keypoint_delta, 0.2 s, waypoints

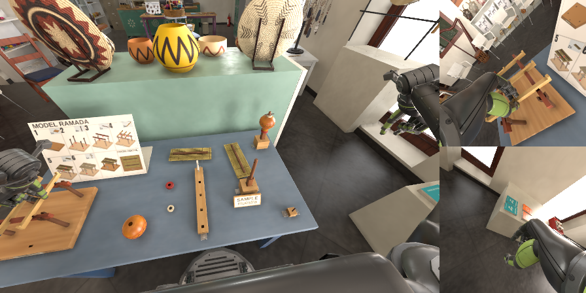R 645 371 411, -1 100 0, 100 1 -6, 19, tips 15 23 124, 15 71 125, 6 43 74, -10 40 66, -22 39 60. L -629 496 214, -4 100 -2, 99 4 11, 4, tips 15 -37 125, 24 -56 125, 7 -55 125, -10 -43 56, -21 -40 53. Base. Head -8 48. Camera 1419, 0 74 67, 100 0 0

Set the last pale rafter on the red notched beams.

R500500500t500500500i500500500m500500500r500500500l500500500 L500508500496500500505500501t500484494i498508497m499509495r500500500l501500500 B500500500
